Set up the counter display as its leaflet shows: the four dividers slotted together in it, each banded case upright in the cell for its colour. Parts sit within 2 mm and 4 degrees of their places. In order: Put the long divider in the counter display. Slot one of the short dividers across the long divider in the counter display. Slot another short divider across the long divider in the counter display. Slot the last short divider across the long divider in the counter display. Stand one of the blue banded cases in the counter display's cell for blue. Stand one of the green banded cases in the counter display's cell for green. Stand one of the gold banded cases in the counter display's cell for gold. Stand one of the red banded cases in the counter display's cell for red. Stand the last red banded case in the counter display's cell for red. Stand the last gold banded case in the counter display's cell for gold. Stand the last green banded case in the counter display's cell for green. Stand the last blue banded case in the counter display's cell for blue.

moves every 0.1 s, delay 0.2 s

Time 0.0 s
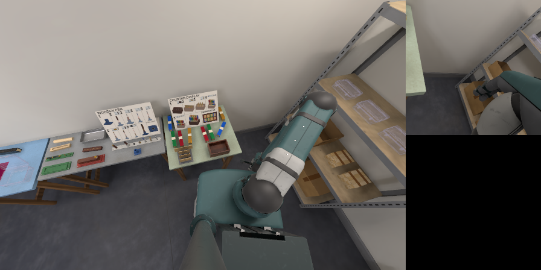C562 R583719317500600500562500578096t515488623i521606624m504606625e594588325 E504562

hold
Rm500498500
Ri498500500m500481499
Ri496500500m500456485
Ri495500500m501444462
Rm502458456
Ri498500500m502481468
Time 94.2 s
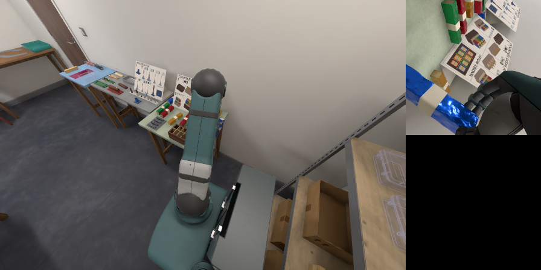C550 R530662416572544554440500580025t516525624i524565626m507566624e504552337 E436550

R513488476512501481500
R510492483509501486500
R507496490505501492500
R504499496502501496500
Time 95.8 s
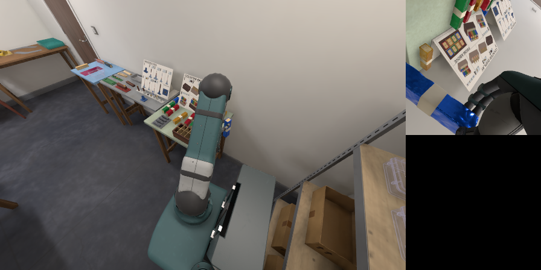C550 R535655405580509559440502580025t516525624i524565626m507566624e508557341 E436550

B502500559
R499500500 B502500565
B503500571
R499499500 B504500575
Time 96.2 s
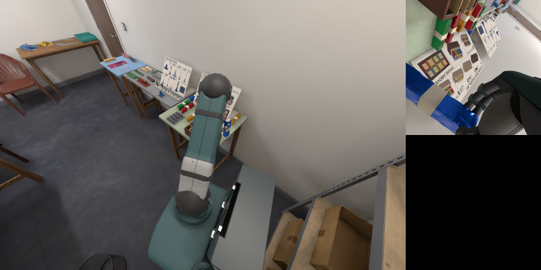C550 R535655405580509559440501580025t516525624i524565626m507566624e508557341 E436550

B504500579
B503500582
R500500500 B503500585
B504500586
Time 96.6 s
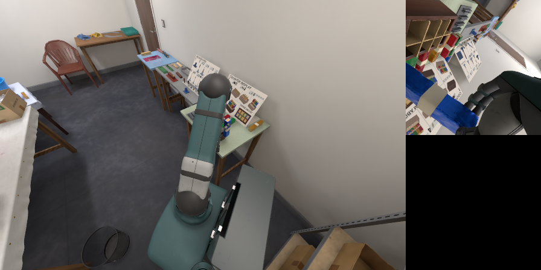C550 R535655405580509559440502580025t516525624i524565626m507566624e510557341 E436550

B504500587
B504500586
B503500585
Ri498490497m499493499 B503500584
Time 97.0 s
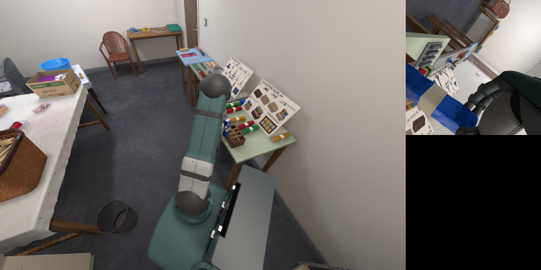C550 R535655405580509559440502580025t516525624i524565626m507566624e510557341 E436550

B503500582
B504500578
B504500573
B503500567
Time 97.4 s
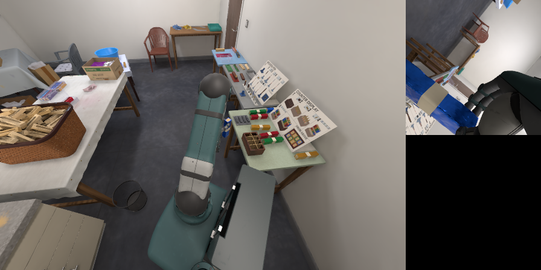C550 R535655405580509559440501580025t516525624i524565626m506565626e510557341 E436550

B503500562
B502500555
R500500500 B502500548
B502500541
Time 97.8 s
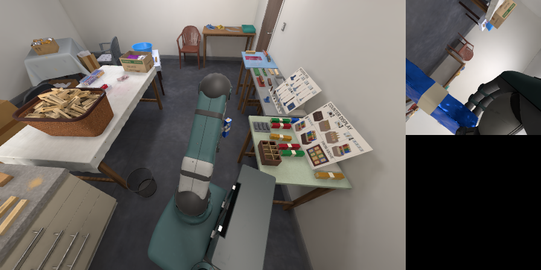C550 R535655405580509559440501580025t516525624i524565626m506565626e508557341 E436550

B502500533
R500500500 B501500525
B501500516
R501499499
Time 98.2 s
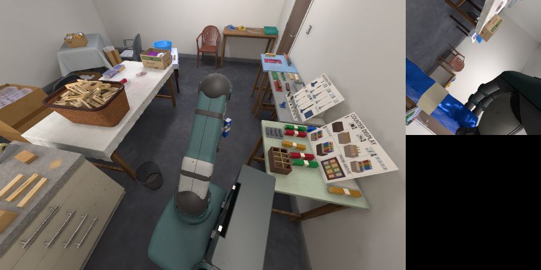C550 R535655405580509559440502580025t516525624i524565626m506565626e508557341 E436550

B501500497
R500500500 B503500485
B507500471
R501500500 B510500457
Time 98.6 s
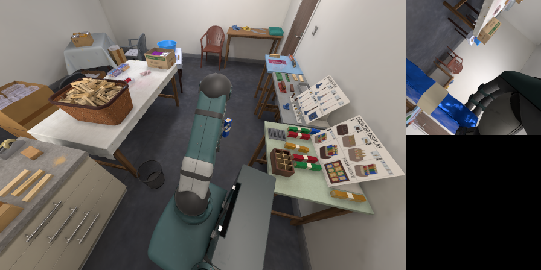C550 R536655405580509559441502580025t516525624i524565626m506565626e508557341 E436550

B513499446
B515499437
R501500500500500500500 B517499431
B518499426
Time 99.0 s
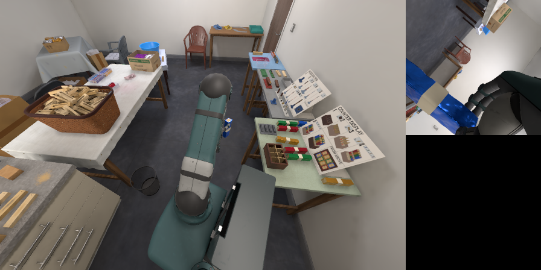C550 R536655405580509559441501581025t516525624i524565626m506565626e508557341 E436550

B519499421
B519499419
B519499420
B518499424
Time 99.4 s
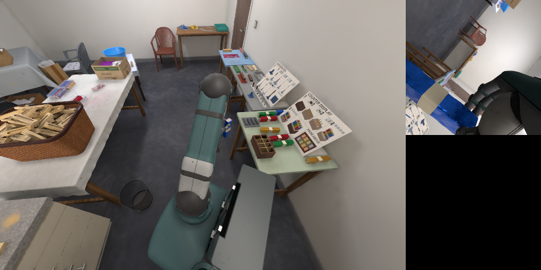C550 R536655405580509559441502581025t516525624i524565626m506565626e507557341 E436550

B517499430
B515499437
Ri499491497m500493496 B513499447
B510499459
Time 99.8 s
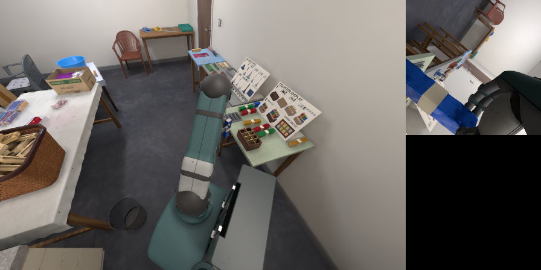C550 R536655405580509559441502581025t516525624i524565626m506565626e509557341 E436550

R500499500 B507500472
R499499500 B504500485
R499500500
R499500500
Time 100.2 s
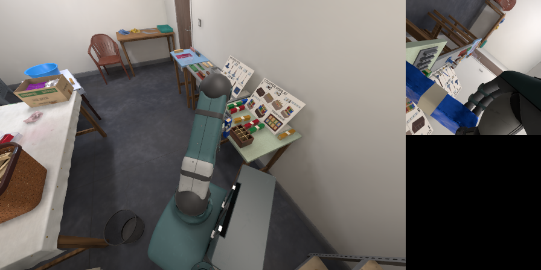C550 R536655405580509559441502581025t516525624i524565625m507565625e508557341 E436550

hold
hold
R512500501500503500500
R526500501500505500500
